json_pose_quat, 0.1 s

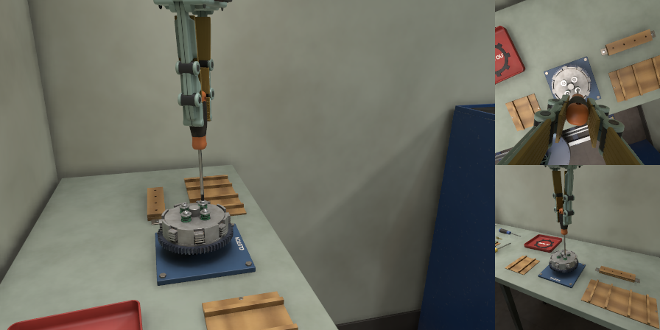R 797 -37 270, 0 0 -100, 21 -98 0, 31. Base. Camera 428 524 395, 42 -85 -32, -90 -44 0
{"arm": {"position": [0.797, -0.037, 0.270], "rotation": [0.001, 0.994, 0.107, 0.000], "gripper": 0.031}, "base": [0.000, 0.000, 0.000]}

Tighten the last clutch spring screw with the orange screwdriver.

{"arm": {"position": [0.797, -0.037, 0.268], "rotation": [0.001, 0.997, -0.072, 0.000], "gripper": 0.021}}
